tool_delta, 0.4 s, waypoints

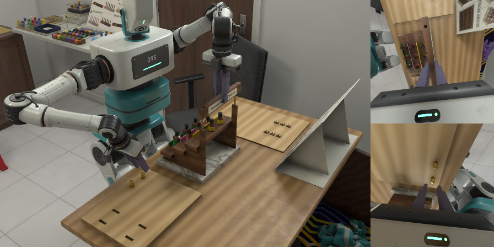R -187 850 1150, 27 89 37, -80 0 60, 32. L 109 625 1241, 0 100 0, 80 0 -60, 17. Base. Camera 922, -2 51 86, 100 3 0

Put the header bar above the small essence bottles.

R500500500 L501494506500500500483 B500500500
